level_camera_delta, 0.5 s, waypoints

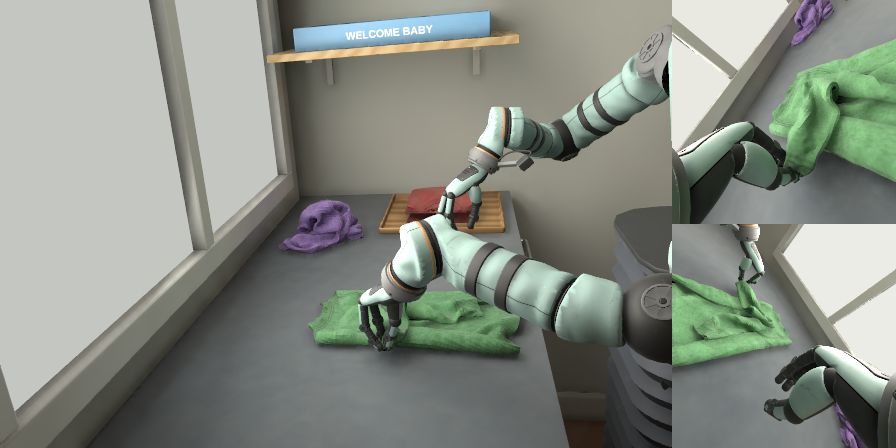R 209 398 1097, -1 100 0, -97 -1 -23, 22, tips 13 22 104, 18 57 106, 3 56 105. L 31 472 813, 0 100 0, 77 0 -64, 0, tips 11 -31 105, 18 -42 106, 2 -38 105. Base. Camera 1290, -3 32 95, 100 9 0

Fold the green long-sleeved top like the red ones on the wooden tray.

R500500500500500500501t500500500i500500500m500499500 L500494500500500500501t503476490i498516492m502507496
